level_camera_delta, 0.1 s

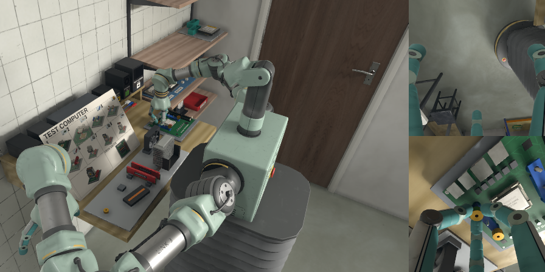R -109 961 1353, 0 100 0, 100 0 -5, 13, tips 0 -15 146, 13 7 147, -13 7 146. L -255 704 473, 0 100 0, 9 0 100, 142, tips 0 82 147, 71 -41 147, -71 -41 147. Base. Camera 1011, 7 60 79, 99 -12 0

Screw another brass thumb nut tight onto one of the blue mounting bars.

R500500500500573500487t500509497i487494494m511494494 L500500500 B500500500
